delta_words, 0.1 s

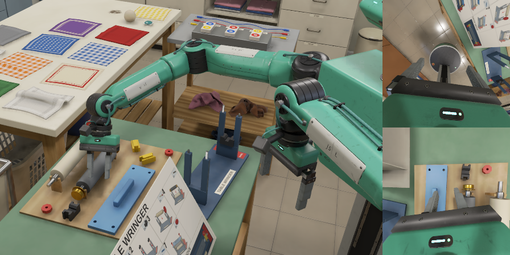R -241 873 1043, -2 89 -45, -99 4 11, 40. L 217 607 708, 0 100 0, -48 0 88, 110. Base. Camera 999, 2 55 83, 100 -4 0

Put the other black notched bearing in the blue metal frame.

R left 49 down 21 near 33 tipaway 2 cw 9 tipleft 1 L right 0 tipaway 0 B500500500
